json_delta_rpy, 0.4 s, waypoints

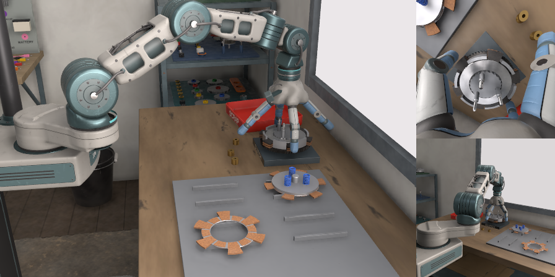R 688 45 61, 0 0 -100, -1 100 0, 151, tips 0 -85 158, 124 0 138, 0 85 158, -124 0 138. Base. Camera 355 -1121 582, 9 91 -41, 99 -11 -2

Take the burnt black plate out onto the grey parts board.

{"arm": {"position": {"x": 0.4, "y": 0.9, "z": 0.6}, "rotation": {"roll": 0.1, "pitch": -0.1, "yaw": -0.6}, "grip": 0.79, "thumb": {"thumb_x": 0.0, "thumb_y": 18.7, "thumb_z": 2.0}, "index": {"index_x": -4.0, "index_y": 0.0, "index_z": 3.5}, "middle": {"middle_x": 0.0, "middle_y": -28.2, "middle_z": 2.4}, "ring": {"ring_x": 3.5, "ring_y": 0.0, "ring_z": 3.0}}, "base": {"forward": 0.2, "left": 0.0, "turn_left": 0.0}}
